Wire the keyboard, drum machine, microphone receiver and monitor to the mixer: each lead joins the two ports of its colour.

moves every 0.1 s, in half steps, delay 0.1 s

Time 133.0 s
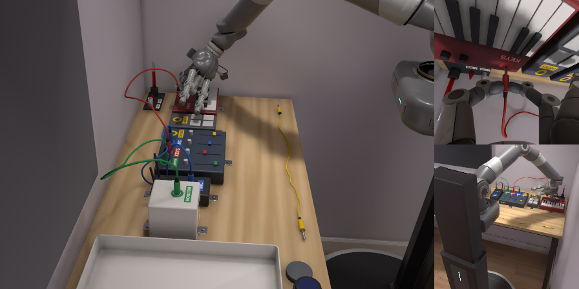C532 R474669598446582482527497404006t500483658i530626655m500512661r470626655e555551544

R505512498514502469500
R501512498509500482500
R500512500504500493500
hold
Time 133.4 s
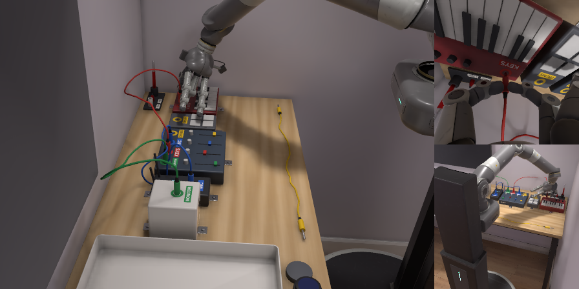C532 R475671598460591490526500404006t500483658i530626655m500512661r470626655e552554538

R500506500
hold
hold
hold
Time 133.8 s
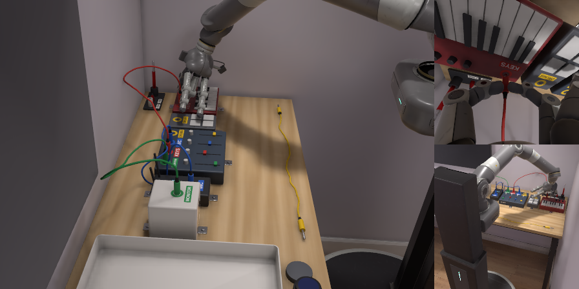C532 R475671598461591490526500403006t500483658i530627655m500512661r470626655e552555538

hold
hold
hold
hold
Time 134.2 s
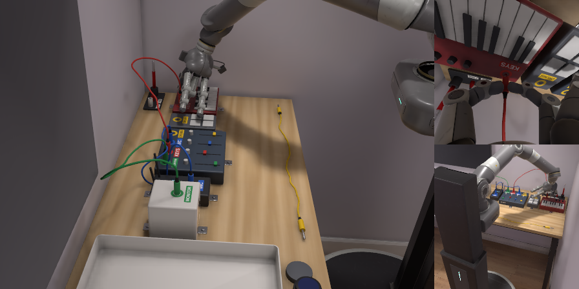C532 R475671598461591490526501403006t500483658i530626655m500512661r470626655e552555538

hold
hold
hold
hold
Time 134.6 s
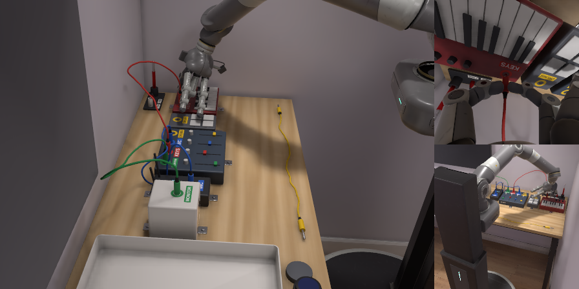C532 R475671598461591490526501403006t500483658i530626655m500512661r470626655e552555538

hold
R500502500t500519488m500470478
R500500500t500508495m500486492
R498500499499498493500t500499500m500500501
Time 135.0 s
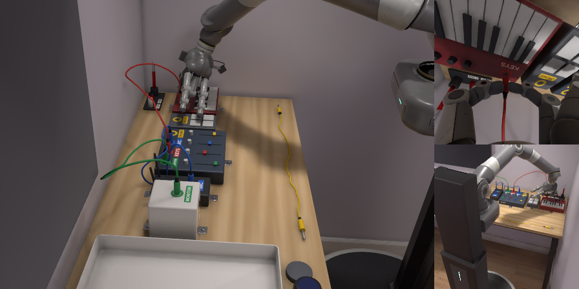C532 R475671598461591490526500403006t500483658i530626655m500512661r470626655e552555538

R496500500497496485500t500498500m500502500
R492498498495496479500t500497500m500503500
R490498497496498478500t500496500m500505500
R490496497497498480500t500491500i500499501m500510499r500499501
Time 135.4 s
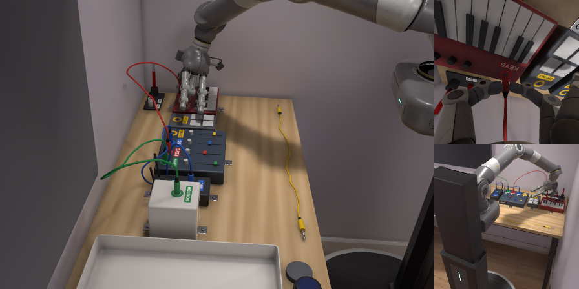C532 R475671597472595487528495404011t500480658i530627655m500514661r470626655e551561540

R494496499496498482500t500491500m500509499
R497498501t500496500i500499501m500505499
Rt500501500i500499501r500499501
Rt500503500
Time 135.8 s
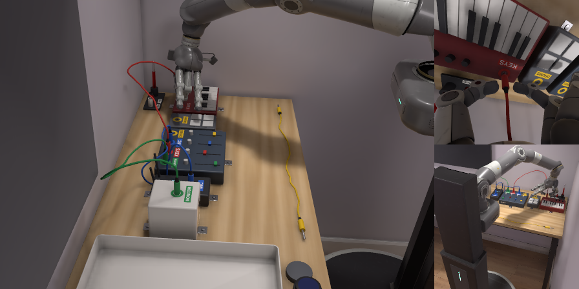C532 R474671597483597485528490405027t500473658i530626656m500523660r470626656e551566543

hold
Rt500505500m500496500
Rt500505500m500495500
Rm500495500
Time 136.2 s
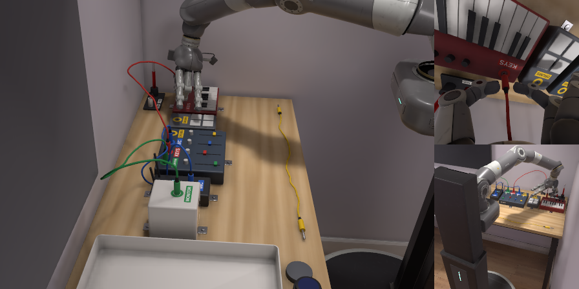C532 R474670597482597485528490405019t500478658i530625657m500520660r470625657e551566543

Rt500503500m500495500
Rt500503500m500495500
Rt500499500m500495500
Rt500499500m500499500
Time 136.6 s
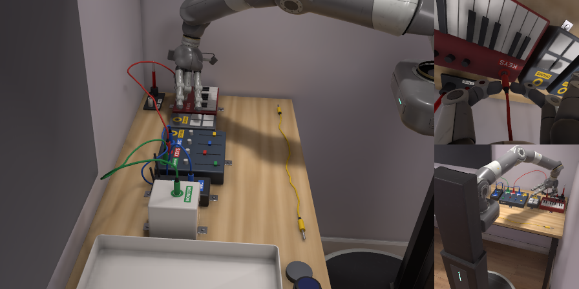C532 R474670597482597485528490405012t500480658i530625657m500515660r470625657e551566543

Rt500507496i500498502m500488493r500496503
Rt500517490i500494505m500476484r500493506
Rt500522486i500492507m500469476r500493506
Ri500492506m500470477r500492506
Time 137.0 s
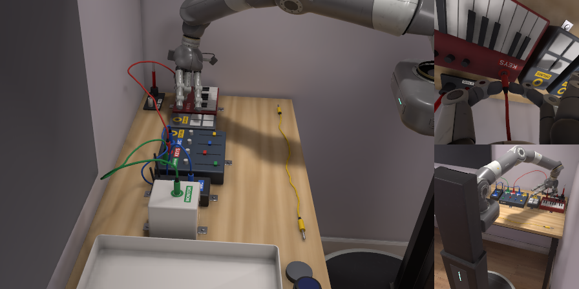C532 R474671597482597485528490405008t500481657i530621660m500512659r470620661e551566543

R502504496t500523485i500492506m500469477r500492506
R503508495t500523486i500492506r500492506
R504514493i500492505r500492505
R504520493t500522486i500492505r500492505
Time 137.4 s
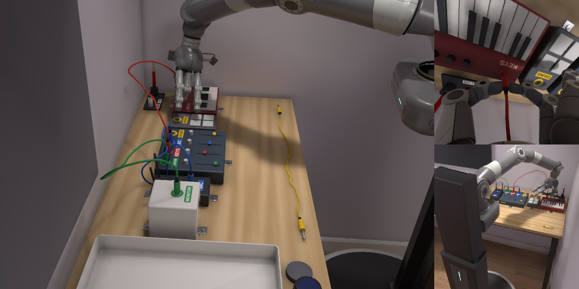C532 R474671597482597486528491404007t500481657i530610669m500512659r470609669e551566543

R504524493496498498500i500493504r500492505
R505528491493498496500i500493504r500492505
R503532490489498494500
R504532488487498495500i500495503r500497501
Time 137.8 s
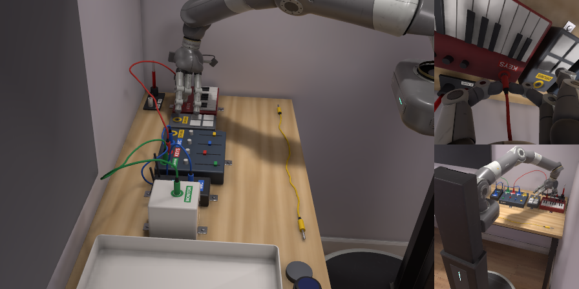C532 R474673597483597484529489405008t500481657i530602673m500512658r470601674e552570546

R505530487
R508532486i500497501r500499500
R508534486i500499500r500497501
R507532488
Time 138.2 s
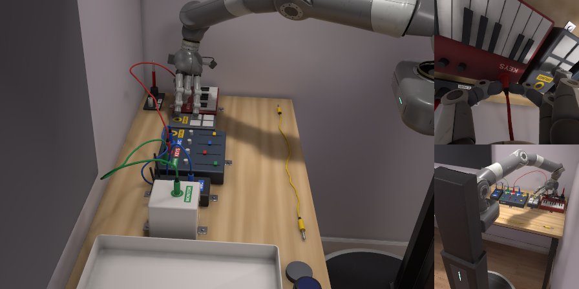C532 R474674597483597481529486405008t500481657i530598675m500512658r470598675e552571547

R506522489i500497501r500497501
R505512491496500498500
hold
R503512490496500498500
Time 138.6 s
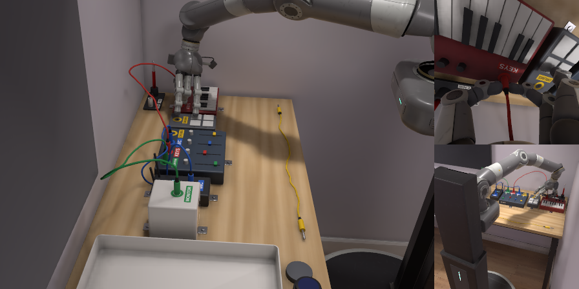C532 R474674597483597481529487405008t500481657i530595676m500512658r470595676e552571547

hold
hold
R501506494t500512494m500482490
R501500498t500500499m500499500
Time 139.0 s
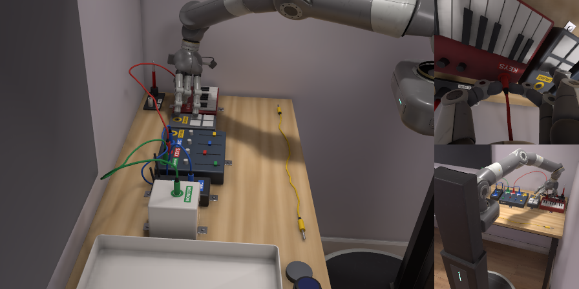C532 R474674597484597481529487405008t500481657i530595676m500512658r470595676e552571547

R500500500t500499500m500501500
R498500499t500497500m500502500
Rt500496500m500503500
R500500500t500492500i500509496m500509500r500509496
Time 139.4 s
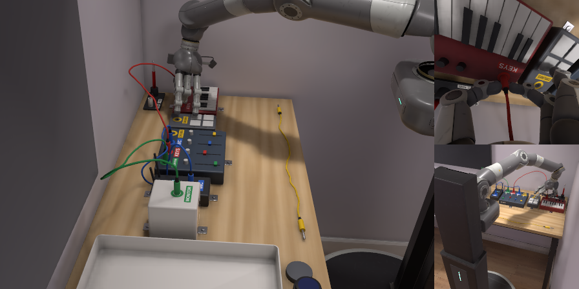C532 R474674597484597480529485406013t500478657i530595676m500514659r470595676e552572548

Ri500519490m500509500r500516491
Rt500498501i500522486m500507501r500517490
Ri500517487r500516489
R503498499i500510492r500513491
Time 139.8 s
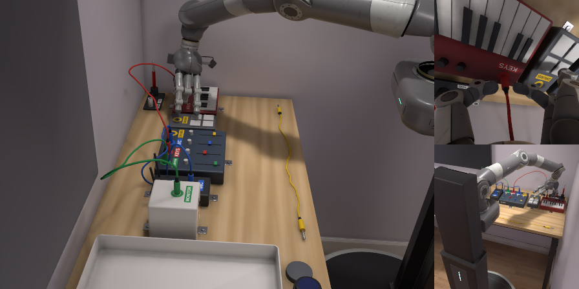C532 R474674597484597480529485406027t500473658i530616664m500523660r470613666e552572548

R512484502t500501500i500507494r500510493
R522468505i500504496r500507495
R534452509i500503498
R546442511
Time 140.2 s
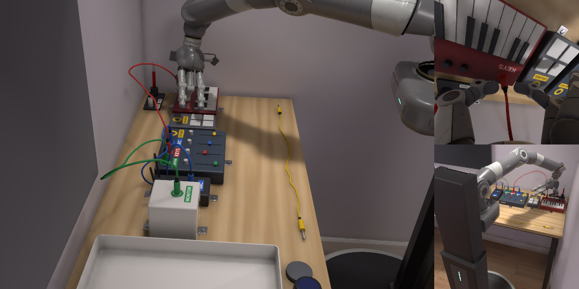C532 R477669598484597480529485406027t500474658i530623658m500524660r470624658e553563546

R558434506501498498500r500502498
R570434496501494498500
R577446475501488498500
R582462457502482496500
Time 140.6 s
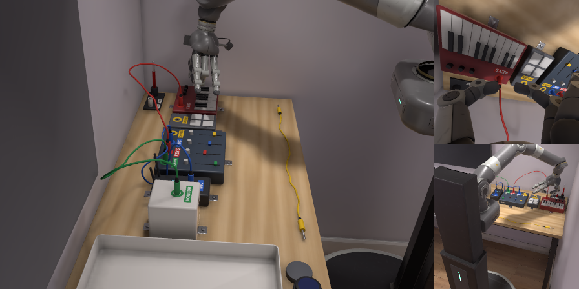C532 R491655598484597480532486406027t500474658i530625657m500524660r470623659e556544538

R581474441503478495500
R574480433503476495500
R566490422503476495500
R560498417503474495500
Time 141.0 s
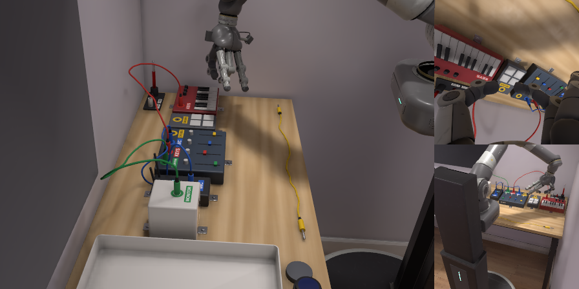C532 R509650585489597480547488413027t500474658i530625657m500524660r470623659e560530524

R552502410503474495500e514468428
R545506406504474493500e514472426
R542510404505474496500e520472429
R541510406504476497500
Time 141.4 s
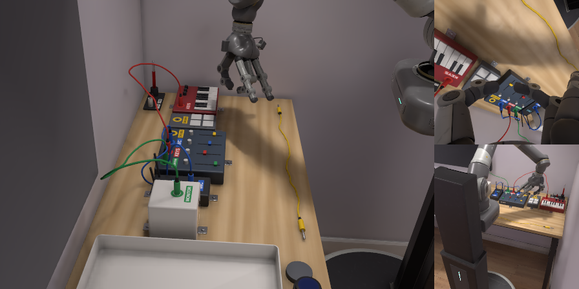C532 R520650565495598482563489423027t500474658i530625657m500524660r470623659e565522508

R543510407505476496500
R541510406505474496500
R542510404504474497500
R541510406504476497500
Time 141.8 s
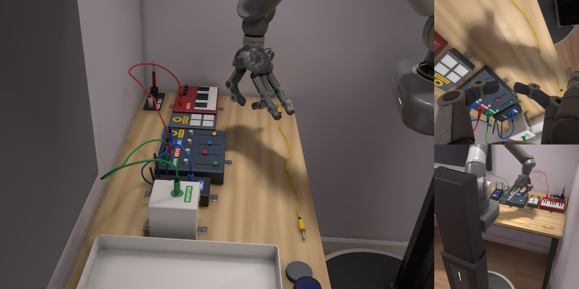C532 R530653544500599485577490437027t500474658i530625657m500524660r470623659e572516493

R541508406504476497500
R541510406504474497500
R541512406503474499500
R539512405503476499500
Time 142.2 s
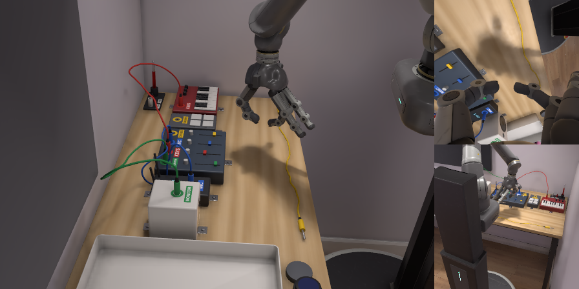C532 R539655523504599489588491452027t500474658i530624657m500524660r470623659e582511482

R537514404504476500500
R536516403504476500500
R533518404503476499500
R530520405503476499500
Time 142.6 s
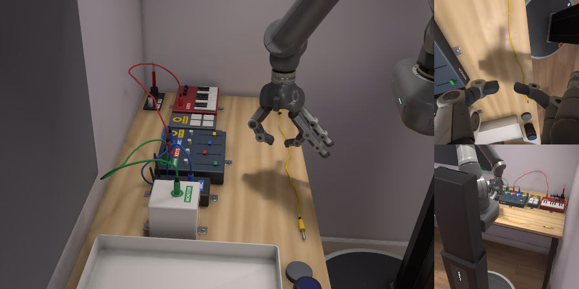C532 R548658501505600493595493469027t500474658i530625657m500524660r470623659e591509471

R528522404504476500500
R527526403504476500500e535514444
R523530406504476502500e529520445
R518534412502478501500e522524450
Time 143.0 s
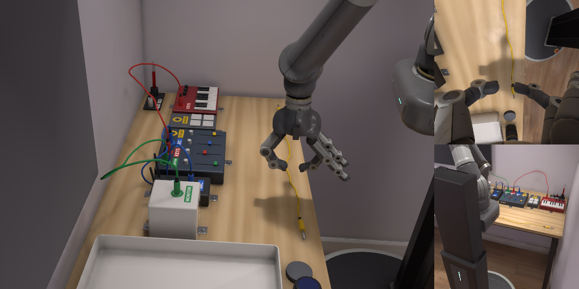C532 R554664479506600498599494488027t500474658i530625657m500524660r470623659e599512458

R515540429502482501500
R511548445502488501500
R508546464500492500500
R503536481
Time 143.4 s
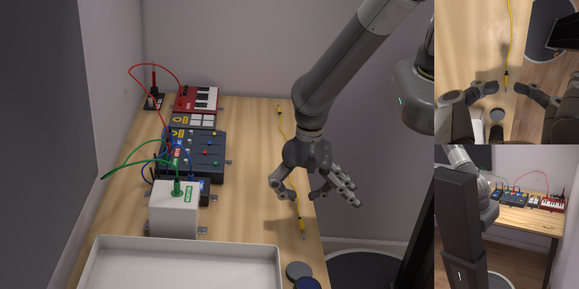C532 R557674465505600501600495500027t500474658i530624657m500524660r470623659e599519450

R501520494
R500506500499500502500
hold
hold
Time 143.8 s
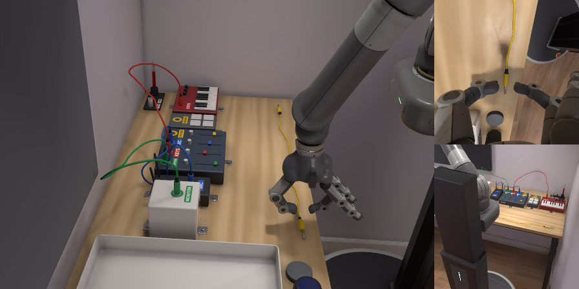C532 R557678463505600500600495501027t500474658i530624657m500524660r470623659e598521449

R500500500
hold
R500502500
R500518500498500499500
R500536500
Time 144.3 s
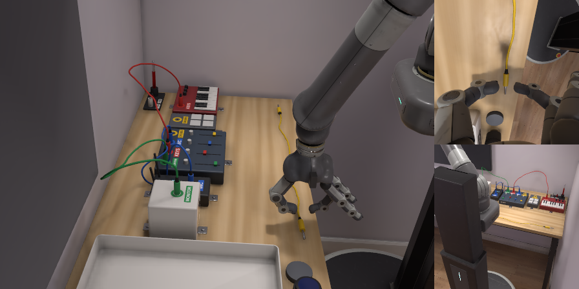C532 R557678463505600500600495501027t500474658i530624657m500524660r470623659e596522449

R500540500
R501534498
R503526499
R502522501500500500500
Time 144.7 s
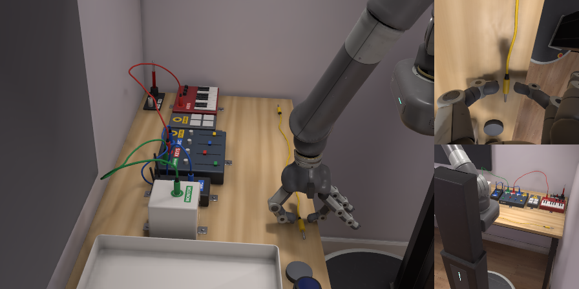C532 R557687463505600500600495501027t500474658i530624657m500524660r470623659e591528448

R500512500
hold
hold
Rt500504501m500495500r500502498
hold
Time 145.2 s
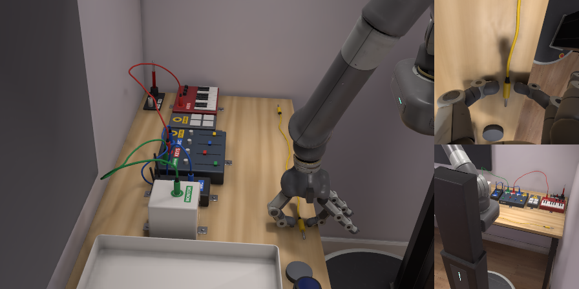C532 R557688463505600500600495501026t500474657i530624657m500524660r470623659e590529448

Rm500495500
Rt500503501m500495500
Rm500495500
Rt500503500m500495500
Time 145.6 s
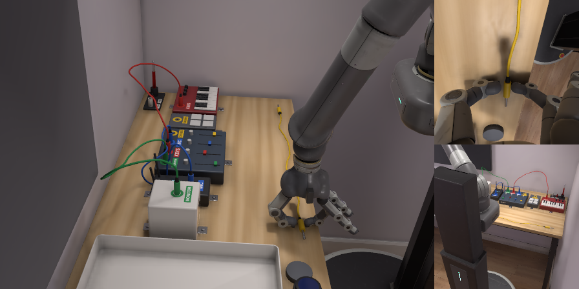C532 R557688463505600500600495501015t500478657i530624657m500517660r470622659e590529448

Rt500503500m500495500
Rt500504500m500495500
Rt500502499m500494497r500502498
Rt500510494i500497503m500482488r500499501
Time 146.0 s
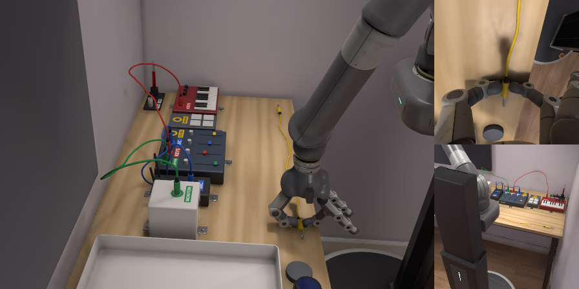C532 R557688463505600500600495501009t500481657i530624657m500513661r470622659e590529448

Rt500518489i500493506m500471478r500496504
R502502501t500520488i500492506m500469476r500492506
R502498501t500521488i500492506m500469477r500491507
R502492501i500492506m500469477r500492506
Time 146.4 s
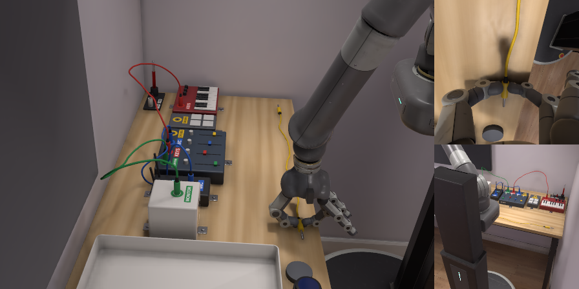C532 R558689463505600500600495501005t500482656i530616664m500511658r470614666e590529448

R500482500i500492505r500492505
R500470500i500492505m500468476r500495503
R500462500i500492505r500496503
R499454502i500492505r500494503
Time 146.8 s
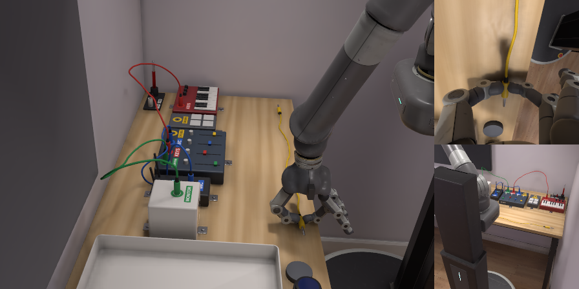C532 R558683463505600500600495501005t500483657i530606670m500511659r470607671e594524449

R500456500i500492505r500496502
R500468500i500494503r500501499
R500482500
hold
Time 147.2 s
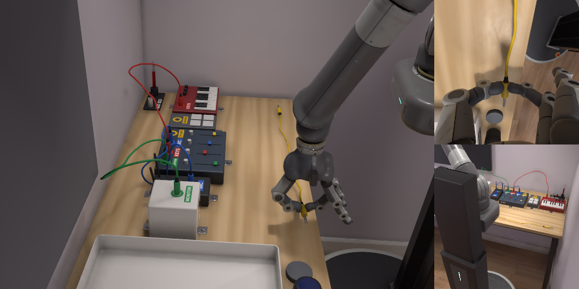C532 R558675463505600500600495501005t500483657i530598675m500511659r470600675e599519450

Rt500520487i500498501
hold
hold
Ri500516490r500508495
Ri500521487
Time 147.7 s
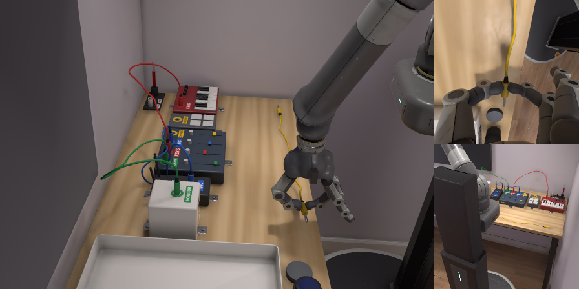C532 R558675463505600500600495501005t500483656i530597676m500511659r470603674e599519450

Ri500520487r500508494
Ri500516488r500509493
Ri500511491r500508494
hold
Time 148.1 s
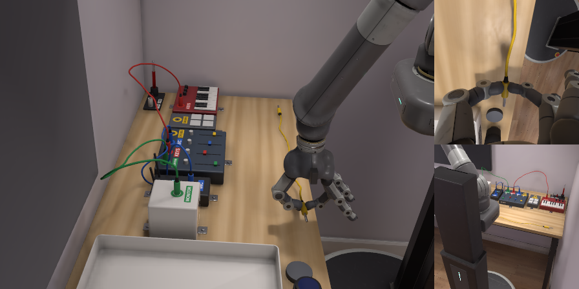C532 R558675463505600500600495501005t500483656i530621660m500511659r470609669e599519450

Rr500508494
Rr500508494
hold
hold
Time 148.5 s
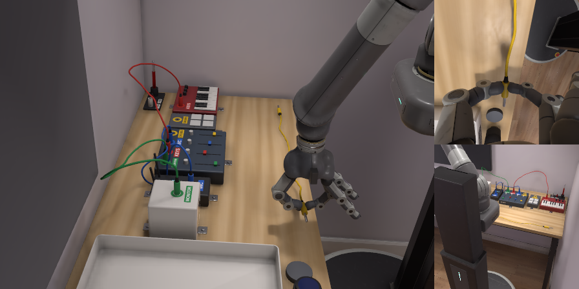C532 R558675463505600500600495501005t500483656i530626656m500511659r470618663e599519450

R490476510505496498500
R477452522510492498500
R469434529514490499500
R462424537519488499500
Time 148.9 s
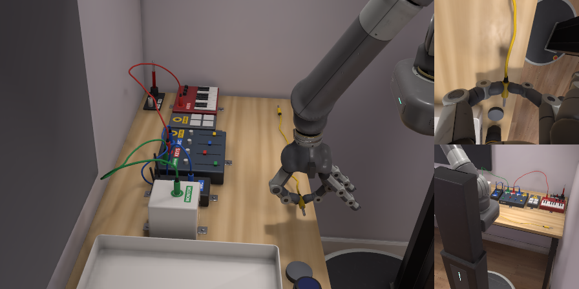C532 R554668466506600505600494505005t500483656i530626656m500511659r470620661e605516449

R456424544522486498500
R450428551523486499500
R442438558524486502500
R438450565524484502500
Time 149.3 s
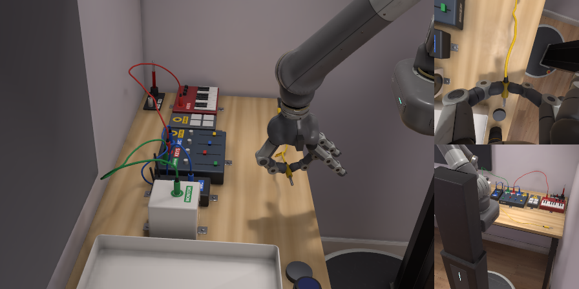C532 R544651477505598521599492514005t500483656i530626656m500511659r470620661e610515448

R436462570524484502500
R433470571522486501500
R435476572521488502500
R433480575522488505500
